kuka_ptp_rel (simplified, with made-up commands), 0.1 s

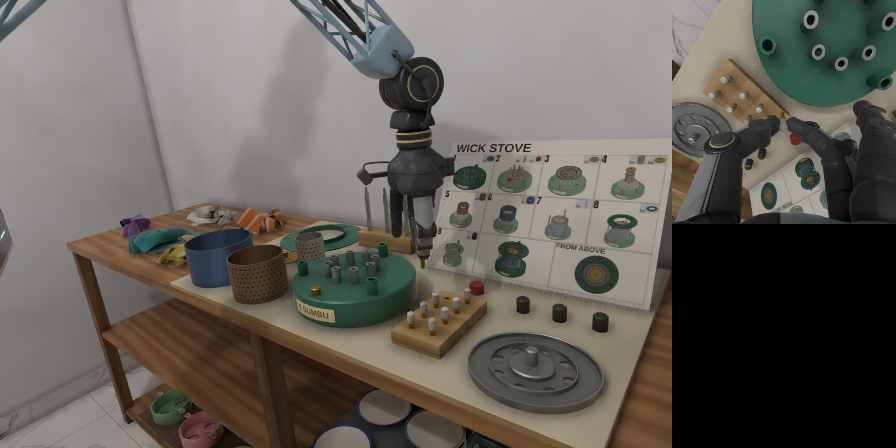R joints 5 47 -4 91 6 42 -71, 792 -99 141, 1 1 -100, 51 86 1, 6, tips 0 -17 175, 30 98 175, 0 13 178, -30 98 175. Torso joints 598. Camera 294 -674 419, 47 83 -28, 85 -52 -12

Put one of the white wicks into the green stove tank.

PTP_REL {A1 -1.03, A2 -1.72, A3 0.31, A4 2.45, A5 -0.11, A6 -0.96, A7 0.60}
GRIP(0.0)
SET_index({index_x 0.0, index_y -1.2, index_z 0.4})
SET_ring({ring_x 0.0, ring_y -1.2, ring_z 0.4})
